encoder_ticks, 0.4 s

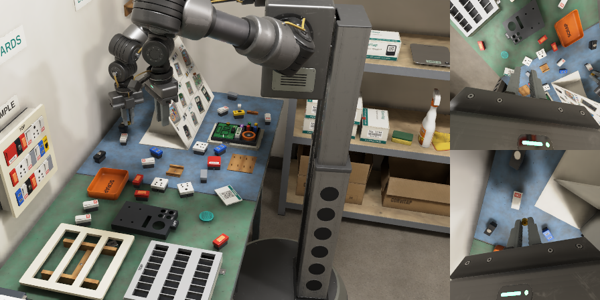R joints 87 -4 -126 59 -59 13 34, 596 -71 111, 1 -4 -100, -84 -55 1, 12. L joints 124 36 -126 135 -61 10 -140, 400 255 324, 0 0 -100, 61 -79 0, 20. Torso joints 883. Base. Camera 139 1442 1045, 6 -82 -56, -100 -8 2
3035,2005,612,2714,1382,2201,2439,12,3462,2453,617,3581,1351,2161,458,20,883,0,0,2048

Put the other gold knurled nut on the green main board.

3036,1937,630,2827,1365,2158,2241,0,3462,2452,618,3581,1351,2161,459,20,883,0,0,2048
